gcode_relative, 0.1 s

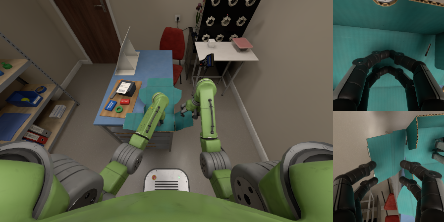R 468 -138 976, 12 12 -99, 6 99 12, 44, tips 19 -30 146, 18 30 147, -18 30 147, -18 -30 146. L 464 70 858, -1 14 -99, -6 99 14, 0, tips 18 6 147, 18 -3 146, -18 -5 145, -18 4 146. Base. Head 0 57. Camera 101 0 1574, 54 0 -84, 0 -100 0

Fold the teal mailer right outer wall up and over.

T1 G91 G1 X11.6 Y15.7 Z-4.9 A-1.4 B-0.7 C0.2 S35.4
T2 G91 G1 X2.7 Y14.8 Z3.1 A-0.2 B-0.2 C-2.1 S0.2
T2 M100 (thumb) 0.0 19.9 10.0
T2 M100 (index) 0.0 -24.1 15.0
T2 M100 (middle) 0.0 -23.0 15.0
T2 M100 (ring) 0.0 25.0 16.0
M100 (base) -0.1 -0.2 0.0
